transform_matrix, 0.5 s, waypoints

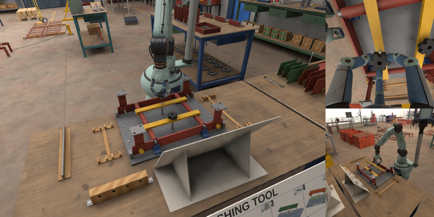R 326 -166 152, 0 0 -100, 77 -64 0, 34, tips 0 -25 146, 21 13 145, -22 12 146. Base. Camera 1143 -460 676, -76 28 -58, 37 93 -4
matrix: 0.640 0.769 -0.004 0.326 0.769 -0.640 -0.004 -0.166 -0.006 0.000 -1.000 0.152; gripper: 0.034; thumb: 0.000 -0.025 0.146; index: 0.021 0.013 0.145; middle: -0.022 0.012 0.146
base: 0.000 0.000 0.000

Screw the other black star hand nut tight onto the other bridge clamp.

matrix: 0.615 0.789 -0.009 0.327 0.789 -0.615 -0.001 -0.168 -0.006 -0.007 -1.000 0.126; gripper: 0.019; thumb: 0.000 -0.009 0.140; index: 0.004 0.004 0.137; middle: -0.003 -0.002 0.136
